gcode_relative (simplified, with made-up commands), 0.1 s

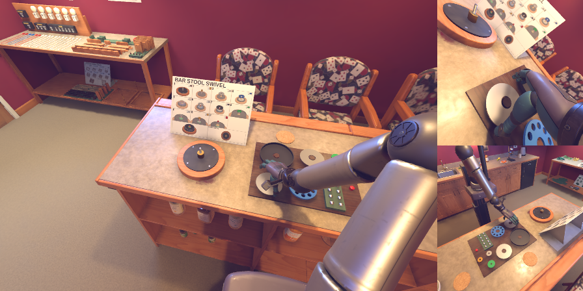R 530 72 50, 10 5 -99, 88 46 11, 96, tips 15 -21 118, 21 115 119, 4 116 120, -13 116 116, -28 113 96. Base. Camera 20 171 774, 67 15 -73, 22 -98 0

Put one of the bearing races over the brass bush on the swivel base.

G91 G1 X0.7 Y0.2 Z-6.0
